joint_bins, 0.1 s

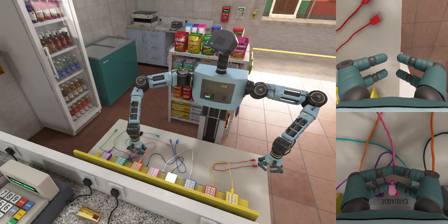R joints 85 66 -121 85 91 -55 -71, 448 -418 50, -1 0 -100, 0 100 0, 0, tips 19 -4 108, 19 7 108, -19 13 107, -19 -13 107. L joints 36 95 -69 123 73 -60 -59, 314 389 95, 0 0 -100, 5 100 0, 16, tips 19 16 109, 19 -16 109, -19 -16 109, -19 16 109. Torso joints 784. Base. Camera 1124 64 1013, -74 -29 -61, -36 93 0

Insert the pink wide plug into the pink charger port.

125 124 129 122 130 130 126 0 128 128 128 128 128 128 128 128 128 128 128 128 128 128 128 128 128 128 128 36 128 128 128 128 128 128 128 128 128 128 128 128 128 128 128 128
